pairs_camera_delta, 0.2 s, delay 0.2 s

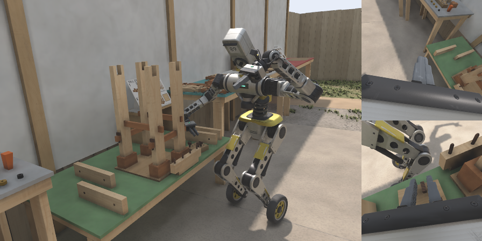R 116 106 2141, 53 68 -51, -77 14 -62, 22. L 240 -148 1201, -76 63 -14, -38 -27 88, 0. Base. Camera 846, -5 -96 -28

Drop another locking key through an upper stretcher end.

R: position x=+3 y=+25 z=+48 rotation rx=+4.8 ry=-6.5 rz=-3.5 | L: position x=+0 y=+0 z=+0 | base forward=+0 left=+0 turn_left=+0.0
